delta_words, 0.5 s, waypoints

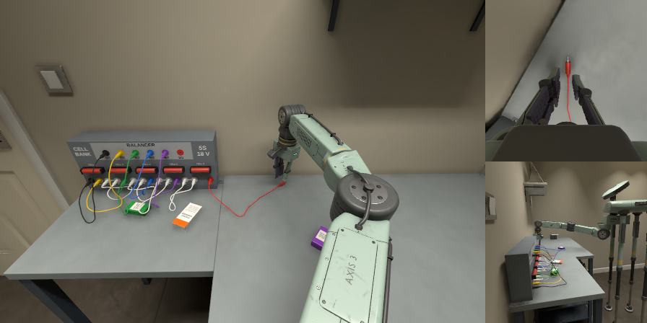R 153 462 645, -2 100 8, 62 7 -78, 22. Base. Camera 518, 0 53 85, 100 0 0

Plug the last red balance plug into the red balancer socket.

R left 1 down 36 near 1 tipaway 0 B500499500
